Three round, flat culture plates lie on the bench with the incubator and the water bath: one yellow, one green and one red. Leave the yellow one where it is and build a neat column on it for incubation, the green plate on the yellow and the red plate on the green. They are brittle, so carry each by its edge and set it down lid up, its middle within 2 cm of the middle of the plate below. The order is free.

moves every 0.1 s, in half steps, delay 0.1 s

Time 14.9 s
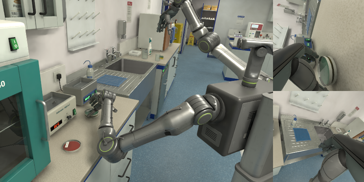C523 R551538607500600500456500590115t518487647i525624648m505625649r485625645l467623622e619546564 L438664541434574509492505400106t518506648i525381649m505383649r485382645l467384626e483652432

L493458400500478500500l499497499
L490474390500466500500
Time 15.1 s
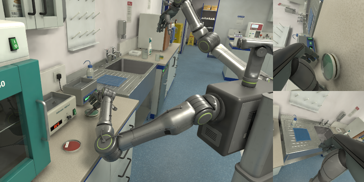C523 R551538607500600500456500590115t518487647i525624648m505625649r485625645l467623622e619546564 L437660536433574508494505400105t518506648i525382649m505383649r485382645l468386627e481646427

L490488388500458500500
L490494388500454500500
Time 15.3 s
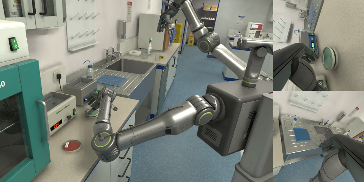C523 R551538606500600500456500590115t518487647i525624648m505625649r485625645l467623622e619546564 L436657527433574503502505400105t518506648i525383649m505383649r485382645l467383626e480638418

L490496386500452500500
L488496387500450500500
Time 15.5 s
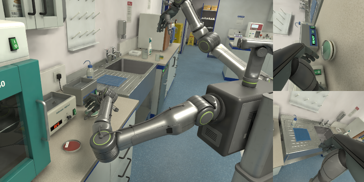C523 R551538607500600500456500590115t518487647i525624648m505625649r485625645l467623622e619546564 L435657518433574495514505401105t518506648i525383649m505383649r485382645l467382625e479632411

L488496385498450500500
L488496385498450500500
